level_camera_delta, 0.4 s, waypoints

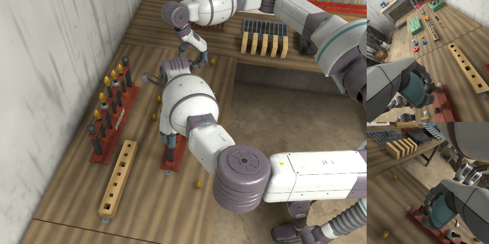R 23 964 1121, -26 97 0, 97 26 -3, 35, tips 21 31 153, 34 86 155, 9 86 154. L -51 965 738, 1 97 26, 2 -26 97, 34, tips 22 -30 153, 33 -85 155, 9 -85 155. Camera 1172, 0 77 63, 100 0 0

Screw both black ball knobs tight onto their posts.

R500500500500500500496t500503500i500496500m500497500 L500500500500500500495t500497500i500504500m500505500
